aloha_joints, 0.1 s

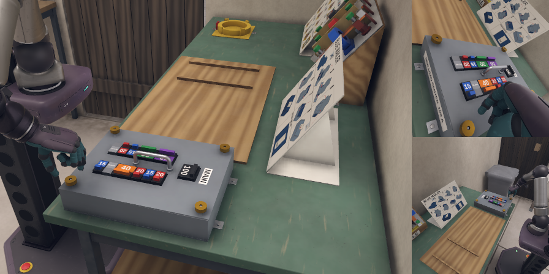R joints 51 34 -16 90 47 75 -125, 365 -345 118, 1 0 -100, 77 64 1, 25, tips 15 19 124, 15 74 125, 6 44 74, -10 40 66, -21 39 59. Torso joints 671. Base. Camera 844 -919 672, -21 80 -56, 96 26 1
[0.890, 0.599, -0.275, 1.572, 0.818, 1.306, -2.187, 0.26, 0.015, 0.019, 0.124, 0.015, 0.074, 0.125, 0.006, 0.044, 0.074, -0.010, 0.040, 0.066, -0.021, 0.039, 0.059, 0.671, 0.000, 0.000, 0.000]

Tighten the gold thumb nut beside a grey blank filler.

[0.886, 0.558, -0.280, 1.545, 0.797, 1.354, -2.138, 0.26, 0.015, 0.019, 0.124, 0.015, 0.074, 0.125, 0.006, 0.044, 0.075, -0.010, 0.040, 0.066, -0.021, 0.039, 0.059, 0.671, 0.000, 0.000, 0.000]
